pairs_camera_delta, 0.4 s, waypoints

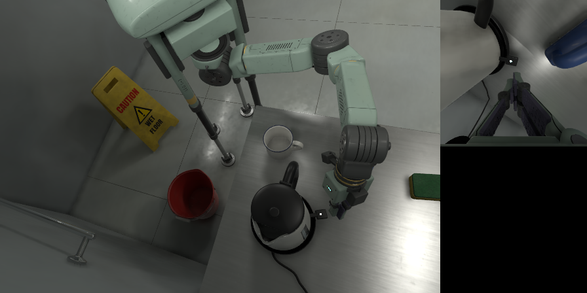R 285 156 714, 10 65 75, 94 -30 14, 0. Camera 876, -24 -37 -90

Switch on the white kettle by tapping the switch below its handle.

position x=+31 y=-63 z=-56 rotation rx=+0.2 ry=+0.0 rz=-0.1 grip=+49
